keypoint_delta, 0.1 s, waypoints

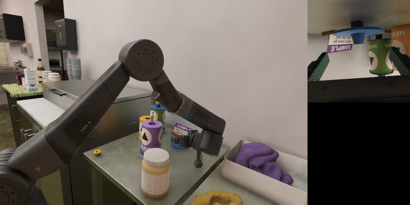R 163 371 744, -20 38 90, -98 0 -22, 110. Base. Camera 438, 1 26 97, 100 -4 0

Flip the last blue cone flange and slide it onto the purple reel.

R495523518500502498500501499 B500500500
